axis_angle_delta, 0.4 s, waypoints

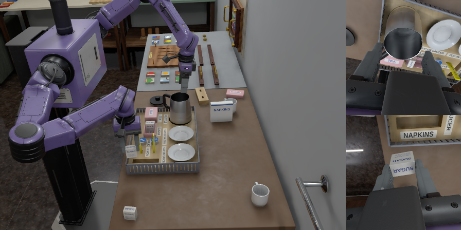R 327 -254 151, 1 0 -100, 96 26 1, 40. L 483 120 208, -12 -3 -99, 21 -98 0, 71. Base. Camera 651 -1191 937, -14 82 -56, 99 13 -5

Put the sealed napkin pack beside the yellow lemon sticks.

right position: 2.4 9.5 3.9; rotation: -0.04 0.27 0.96 1.1; gripper: 3.9
left position: 9.1 1.9 -3.1; rotation: 0.21 -0.94 -0.28 4.3; gripper: 3.6
base: 0.0 0.0 0.0
